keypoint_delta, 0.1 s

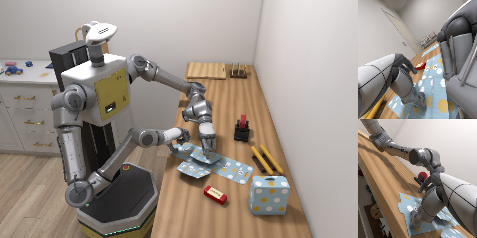R 5 796 984, 44 87 24, 76 -50 42, 37, tips 13 15 127, 16 88 129, 7 47 80, -11 44 71. L 109 779 881, 5 87 -49, -7 50 86, 38, tips 13 -14 128, 16 -88 129, 7 -47 80, -11 -44 72. Base. Camera 1643, -1 55 83, 100 1 0

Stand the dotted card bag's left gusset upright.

R500503500495504497506497503t498492501m500500500r500500500 L500502500499501503500497496t500500500i500500500m500500500r500500500
